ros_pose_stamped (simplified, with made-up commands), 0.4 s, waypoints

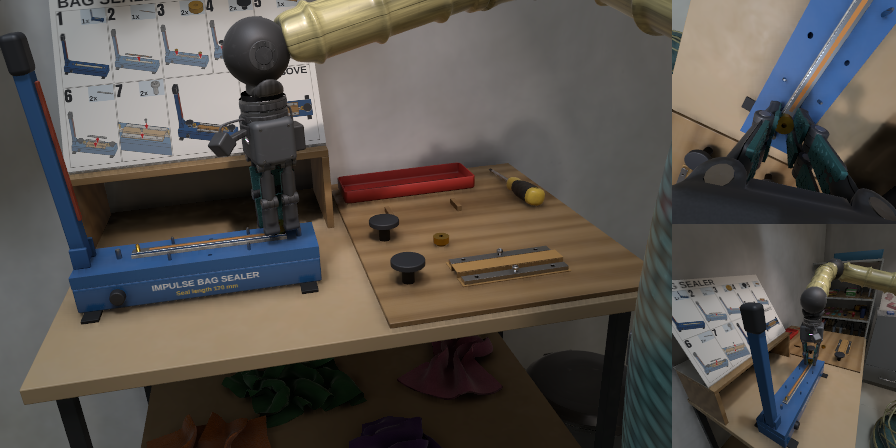R 735 -101 94, 0 -1 -100, 92 -39 0, 20. Base. Camera 80 422 435, 66 -64 -40, -72 -69 -7
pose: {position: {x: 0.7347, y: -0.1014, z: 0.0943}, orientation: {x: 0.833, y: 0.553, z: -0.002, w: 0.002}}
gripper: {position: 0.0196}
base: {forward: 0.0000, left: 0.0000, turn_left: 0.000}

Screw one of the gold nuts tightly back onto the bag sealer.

pose: {position: {x: 0.7349, y: -0.1004, z: 0.0940}, orientation: {x: 0.984, y: 0.177, z: 0.002, w: 0.004}}
gripper: {position: 0.0000}
base: {forward: 0.0001, left: 0.0001, turn_left: 0.000}
